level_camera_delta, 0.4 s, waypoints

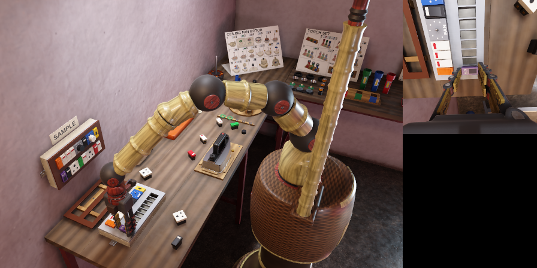R -294 1054 806, 0 100 1, 90 0 -43, 43. Base. Camera 1122, 0 61 80, 100 0 0

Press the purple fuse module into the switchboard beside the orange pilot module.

R499518500500500501490 B500500500
